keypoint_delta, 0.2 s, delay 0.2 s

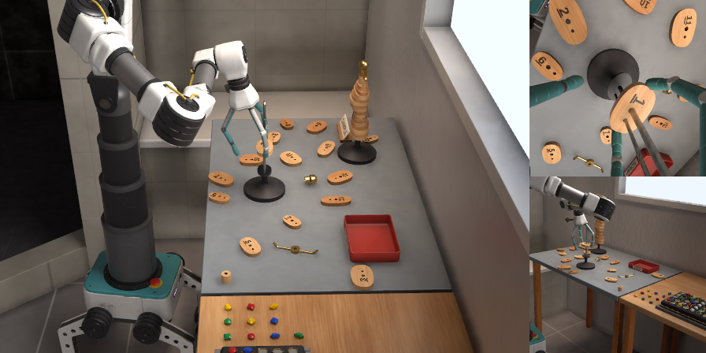R -22 1136 1911, 22 97 1, 97 -22 2, 90, tips 0 -58 200, 42 24 200, -42 23 200. Base. Camera 1285, 0 54 84, 100 0 0

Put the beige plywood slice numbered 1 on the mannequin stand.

R499562500517497501487503501t500500500i475497497m524496497 B500500500
